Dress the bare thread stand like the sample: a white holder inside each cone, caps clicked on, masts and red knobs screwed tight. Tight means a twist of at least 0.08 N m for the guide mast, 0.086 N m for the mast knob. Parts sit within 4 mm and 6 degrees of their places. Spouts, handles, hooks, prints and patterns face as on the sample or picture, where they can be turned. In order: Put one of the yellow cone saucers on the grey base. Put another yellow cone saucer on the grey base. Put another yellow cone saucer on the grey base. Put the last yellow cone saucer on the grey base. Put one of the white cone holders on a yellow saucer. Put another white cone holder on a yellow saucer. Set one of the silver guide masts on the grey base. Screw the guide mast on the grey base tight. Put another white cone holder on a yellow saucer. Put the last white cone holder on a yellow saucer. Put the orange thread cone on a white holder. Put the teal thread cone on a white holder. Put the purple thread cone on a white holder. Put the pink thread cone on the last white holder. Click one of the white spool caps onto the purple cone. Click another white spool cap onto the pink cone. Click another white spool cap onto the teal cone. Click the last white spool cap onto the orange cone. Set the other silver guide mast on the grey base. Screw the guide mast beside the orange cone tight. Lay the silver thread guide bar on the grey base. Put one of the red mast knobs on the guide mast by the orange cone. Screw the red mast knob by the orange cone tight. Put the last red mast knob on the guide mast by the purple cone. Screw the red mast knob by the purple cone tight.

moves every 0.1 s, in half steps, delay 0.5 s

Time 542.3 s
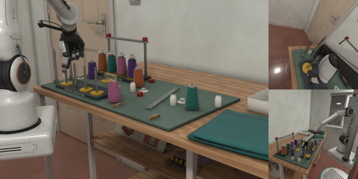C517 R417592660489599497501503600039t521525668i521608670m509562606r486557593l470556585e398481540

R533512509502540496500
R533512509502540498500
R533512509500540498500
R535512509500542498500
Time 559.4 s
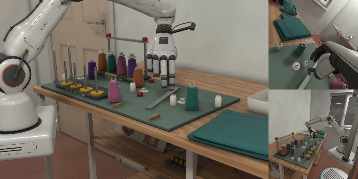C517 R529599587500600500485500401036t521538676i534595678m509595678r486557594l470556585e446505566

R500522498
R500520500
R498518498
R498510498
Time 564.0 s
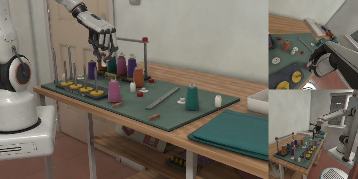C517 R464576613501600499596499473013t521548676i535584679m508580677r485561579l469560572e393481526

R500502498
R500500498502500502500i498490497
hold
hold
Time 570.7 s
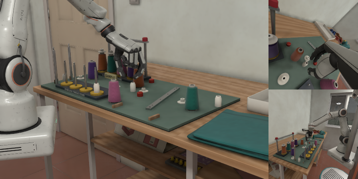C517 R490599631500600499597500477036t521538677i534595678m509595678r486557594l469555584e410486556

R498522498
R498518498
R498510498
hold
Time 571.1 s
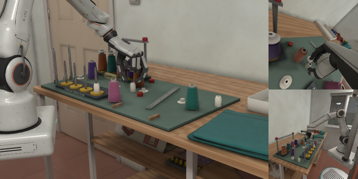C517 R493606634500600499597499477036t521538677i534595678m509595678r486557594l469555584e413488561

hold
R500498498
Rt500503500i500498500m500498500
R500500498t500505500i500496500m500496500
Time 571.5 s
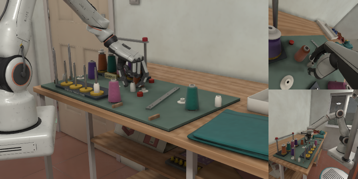C517 R493611635501600500597499477036t521538677i534595678m509595678r486557594l469555584e414489564

Rm500496500
R498500498t500504500i500496500m500496500
R498500498t500504500i500496500m500496500
Rt500504500i500496500m500496500
Rt500504500i500496500m500496500
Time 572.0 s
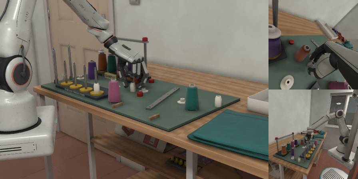C517 R493611635501600500597499478033t521540677i534594678m509594678r486557594l469555584e414489564

Rt500504500i500496500m500496500
Rt500499500i500496500m500495500
Rt500503499i499499500m500499500
Rt501510497i499498499m500498498r500500497l501501498
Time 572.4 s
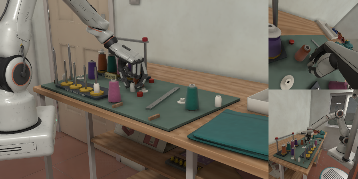C517 R493611635501600500597499477022t521545677i534589678m509588678r486557594l469555584e414489564

Rt502516495i499496498m500497497r500500496l501501496
R498498498t502515496i499494498m500494498r500500496
Ri499493498m499494498r500500496l501501496
Rt501512497i499492498r500500496l501501497
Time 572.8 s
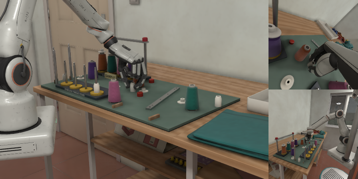C517 R493611635501600500597499477018t521545677i534585678m509584678r486557594l469555584e414489564

Rr500500496l501501497
Rr499501496l500501497
R498488498
R498470498i498492497r500501496l500501497
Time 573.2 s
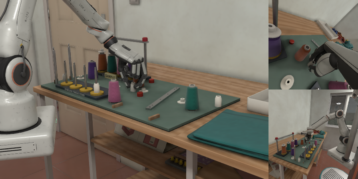C517 R493611635501600500597499477014t521550676i534586678m509585678r486557590l470556581e414489564

R486452499
R464444497r500501497l500501497
R440442494t503510497i498494498m501496498r499502498
R426444493500502500500t503511497i498493498
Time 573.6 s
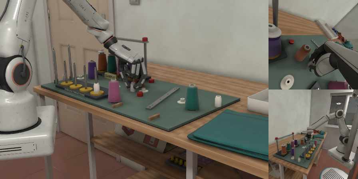C517 R493611634501600500597499477013t521550676i534586678m508584677r486558584l470558576e414489564

R419448490t503512497m500495498r499502499
R417450490t502512496r500502499
R417448490498502504500i498492497
R418448492
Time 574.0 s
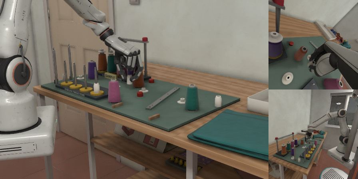C517 R488601634501600500597499477013t520550676i534585678m508584677r486558581l469559573e411487559

R418450492
R416450492
R418450492500502502500
R424454493
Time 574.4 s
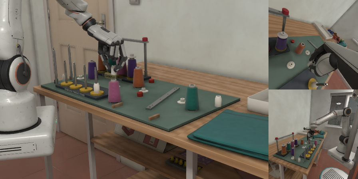C517 R470590633502600500597498476014t521550676i534586678m508584677r486561579l469560572e402483549

R440472492
R464498495498500504500
R486514497
R496512500
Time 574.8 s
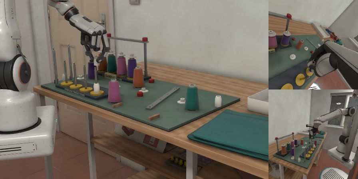C517 R453579632502600500597498475014t521550676i533586678m508584677r486561579l469560572e397481540

R498504498
hold
hold
hold
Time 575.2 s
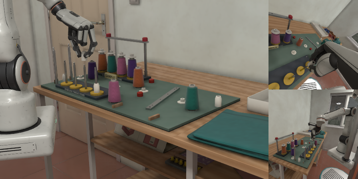C517 R442575631502600500597498474014t521550676i533586678m508583677r486561579l469560572e396481536

R500508498502500500500
R500518498504500500500
R500524498504500500500
R500528498
R500544498
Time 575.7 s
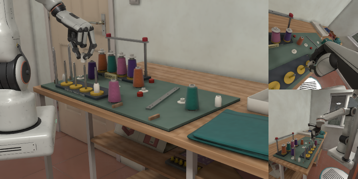C517 R441576631501600500597499475014t521550676i533586678m508583677r486561579l469560572e396481536

R500556500
R500566498
R500568498
R500564498
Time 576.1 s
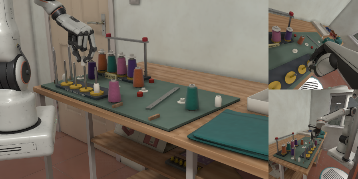C517 R441580631501600502597500475014t521550676i533586678m508583677r486561579l469560572e396481537

R500558498
R498544496
R498528498
R500512498
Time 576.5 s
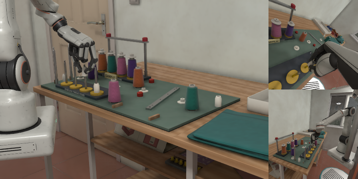C517 R441593631501600501597500475014t521550676i533586678m508583677r486561579l469560572e396481542

R500502498
hold
hold
R500500498t501506499i499496499m500498499
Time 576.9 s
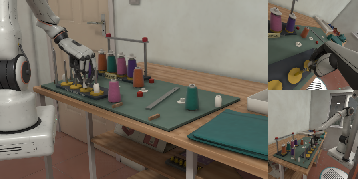C517 R441605631501600501597500475014t521550676i533586678m508584677r486561579l469560572e397482548

Rt499500500i500499500m500499500
Rt500499500i500501500m500501500
Rt500499500i500502500m500502500
Rt500499500i500502500m500503500
R500496498t500498500i500503500m500503500
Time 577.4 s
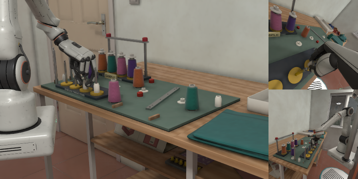C517 R441606631501600502597500475014t521550676i533586678m508584677r486561579l469560572e397483549

Rt501492500i500508500m500509500r500498505l501498504
Rt501492500i500506500l500498504
R500500500i500503500r500498509l501497508
R500496500t500497500m501501501r500498507l500499505
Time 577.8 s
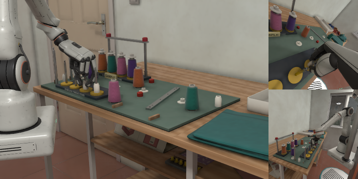C517 R441606631501600502597500475017t521548676i534588678m508585677r486561579l469560572e397483549

R500478498r500500505l500500504
R500454498r500500503l500500502
R500428498r500500503l501500502
R500412498500498500500l501500502
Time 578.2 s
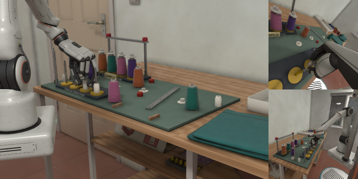C517 R441606631501600502597500475032t521541676i534595678m508593677r486559583l469558575e397483549

R500406500500490500500r500499502l501500502
R500414500500482500500l500499502
R500446498500486500500
R502482498
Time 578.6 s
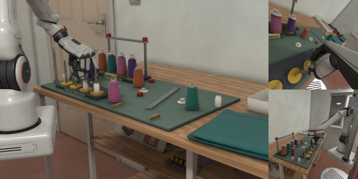C517 R441601631501600502597500475035t521539676i534595678m509594678r486558591l469557581e397482546

Rl501500500
Rm500501500
hold
hold
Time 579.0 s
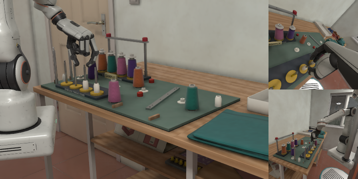C517 R441582631501600502598500482035t521538676i534595678m509594678r486557594l470556584e396481535

Rt500498501i500503501m500499499
Rt500487503i498516504m498488492
Rt500469503i496534503m498473468
Rt501460500i492538499m499472448
Rt501461496i491534495m499485446
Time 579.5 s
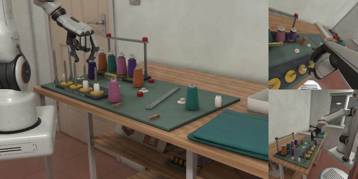C517 R441580631500600502599500484035t521538676i534595678m509595678r486557594l470556584e395481533

Ri492521495m501494469
Rt500489497i496509497m501499485
Ri498502499m501499492
hold
Rt499505501i499498500
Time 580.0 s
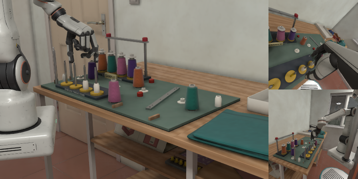C517 R441580631501600502599500484068t521508680i531627681m507568643r486557594l470556584e395481533

R497498506502494500500t500512502i500493501
R496498516502488500500t500516501i500489500
R496496522502482500500t500513500i500493499
R496496524502480500500t500510500i500495498
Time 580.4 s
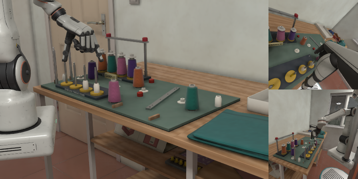C517 R441580631501600502599500484098t522485675i522646677m508562608r486557594l470556584e395481533

R493496529502476498500t500511500i500494499
R492496537502470498500t500513500i500489500
R492496541504466500500t500511500i500488500
R494494542504466500500t500509499i500488500
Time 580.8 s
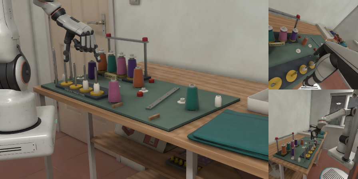C517 R441580633500600503599500488081t522497677i522635680m509562606r486557594l470556584e395481533

R494494542504466500500t500508493i500488492
R492496543506466501500t500510486i500488485
R492496543506466501500i502488480
R492494543506466501500t500502494i502490487
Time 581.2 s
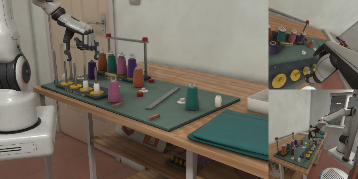C517 R440579640501600503600499507061t522512677i522625678m509562606r486557594l470556584e395481534

R494494544504466500500t502505490i502490494
R492494543504466500500t502510491
R492496543506466501500t502512494i501495500
R492496543506466503500i500496500
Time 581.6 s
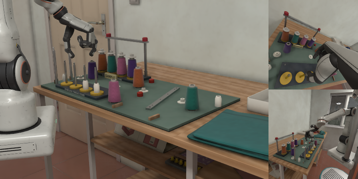C517 R438579650499600505595499532038t522525669i522607670m509562606r486557594l470556584e396481534

R494494544504466502500t500505500
R494494546504464500500
R494496544506466503500
R494494544506466503500t500498499i500498499
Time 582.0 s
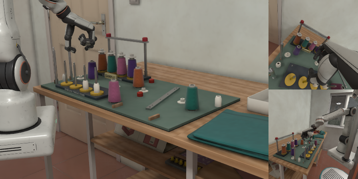C517 R436578660497600506583499555024t524533656i524594656m509562606r486557594l470556584e396481537

R494494546504466502500i500499500
R494494546504466502500t500499500
R494496544504466502500t501504499i501496499m500500498r500500498l500500499
R494496544506466505500t500503500i500500499m500499500r499500500l500500501
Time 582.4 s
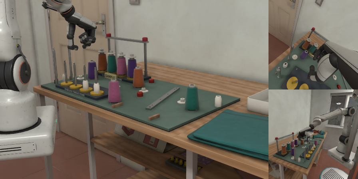C517 R434577670495600506566499575014t524542655i524591657m509562605r486557594l470556584e397481542

R492496543504468504500i500501500m500500501
R494496542504468504500t500500501r500500501l500500501
R495502532504476504500
R496510518504486502500
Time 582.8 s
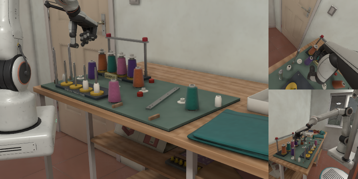C517 R432577680492600506545498589015t524540654i525590657m509562605r486557594l470556584e400483549

R497514508502492502500
R499512506502494502500
R500510504
hold
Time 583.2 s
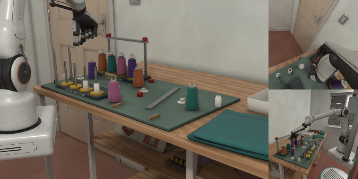C517 R431576690489599505521498598012t524543654i525590656m509562606r486557594l470556585e404486559

R498500498
hold
hold
hold
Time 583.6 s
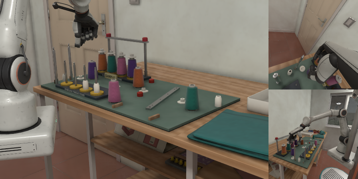C517 R430579694488599504513497599012t524543655i525591656m509562606r486557594l470556585e406487563

R486510501
R472522503
R463528504
R463526506
R465522505
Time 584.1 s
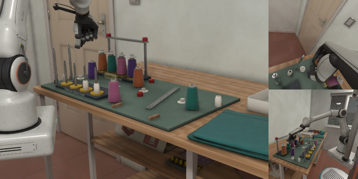C517 R430580694487599505512497599012t524543655i525591656m509562606r486557594l470556585e406488564

R468516503
R474508501502498500500
R478504500
R486500501
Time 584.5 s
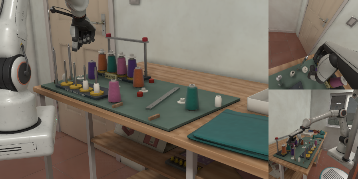C517 R425584695487599505512497599012t524543655i525591656m509562606r486557594l470556585e405488565

hold
R500498498
hold
hold
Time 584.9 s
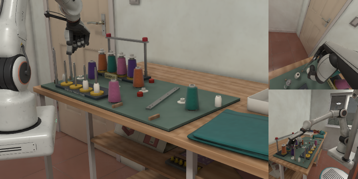C517 R418588696487599505512497599012t524543655i525591656m509562606r486557594l470556585e404488566

Rt500503500i500497500
R500500498t500505500i500495500
Rt500505500
R500500498i501495500
R500500498t500502500i501495500
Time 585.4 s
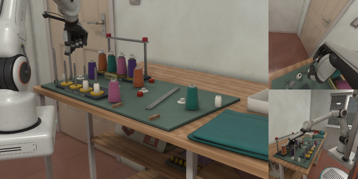C517 R416588697487599505511496599012t524543655i525591656m509562606r486557594l470556585e403488566

Rt500502500i501495500
Rt500503500i500495500
Rt500504500i500495500
Rt500501499i500498499
Rt501507496i502493496m500500496r500501497l501500497
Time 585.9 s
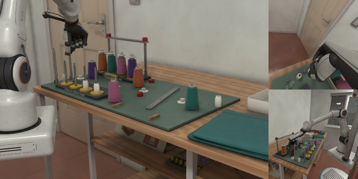C517 R416588697487599505511496599004t524548655i525586657m509562606r486557594l470556585e403488566

R500496498t501512493i502488492m500499495r500500496l501501496
R500484498t501514493i502487492r500500496
R502470496t502514494i503486493m500500495r500500496l501501496
R507456489500496500500m500500495r500500496
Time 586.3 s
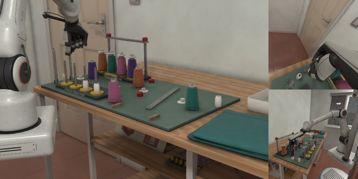C517 R416589697487599505511496599000t524550655i526581657m509562606r486557594l470556585e403488566

R518452476500490500500m500500496r500500496l501501497
R537464453500478500500m500500496r500501496l500501497
R551482435500468500500m500500496r500501496l500501497
R559492427500464502500m500500496r499501496l500501497
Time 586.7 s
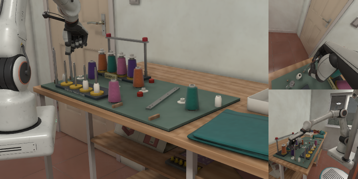C517 R416588697487599505511496599000t524552654i526579656m509561601r486557590l470556581e403488566

R562494424498464502500m500501496r499501497l500501497
R562492422498464502500
R562492422498462502500m500502498r500502498l500501498
R562494422498462500500
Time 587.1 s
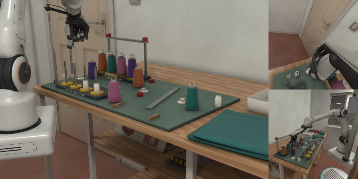C517 R421579691487599504503496600000t524552654i529579657m509561595r486557585l470558577e404486561

R562496422496462500500
R560494421496462502500r499502499
R562492424496462502500
R562494422496462502500
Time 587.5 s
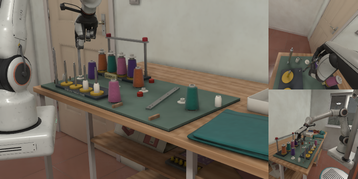C517 R433578675487599501477496597000t524552654i529579657m509562590r486558581l469559573e408485556

R560494421496462502500
R560494421496464500500
R560494421496464500500
R560494421494462501500
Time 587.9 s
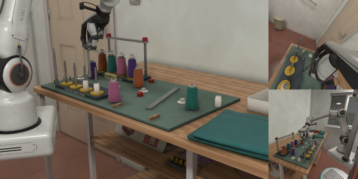C517 R446577658487599498451496587000t524552654i529579657m509564589r486560580l469560572e414486555

R557496427494464501500t503514493
R539508450494474499500
R519522472496486500500
R505520488
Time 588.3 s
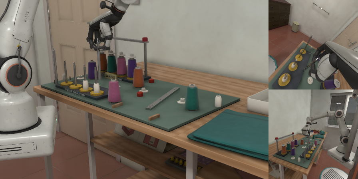C517 R459576642489599495429496570000t524552654i529579657m509564589r485561579l469560572e421488556

R503510492496498500500
R500500496498498500500
R498498498
hold
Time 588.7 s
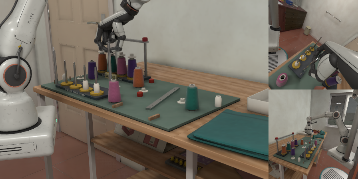C517 R471576627491599491414496551000t525552654i529579657m509564589r485561579l469560572e428491558

hold
R498504500500500498500
R498510502502500496500
R498510500
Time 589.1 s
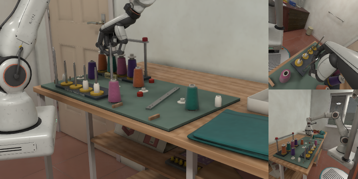C517 R472579625491599490413497549000t525552654i529579657m509564589r485561579l469560572e430493559

R498506498
R498508498t504514493
R498508498
R498504498
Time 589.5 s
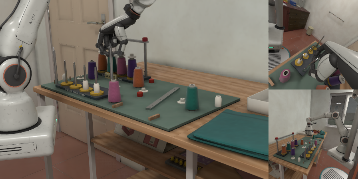C517 R472580626492599490413498549000t525552654i529579657m509564589r485561579l469560572e430493559

hold
hold
hold
R500502496500502500500
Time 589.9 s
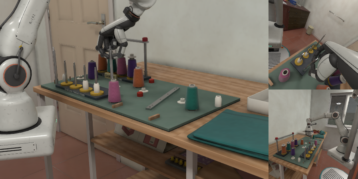C517 R472582626492599490413498549000t526552654i529579656m509564589r485561579l469560572e430493559

R500502496500516500500
R500502496502530500500
R500502496502536500500
R502502496500538500500
R502502496500538500500
R501502494502538498500
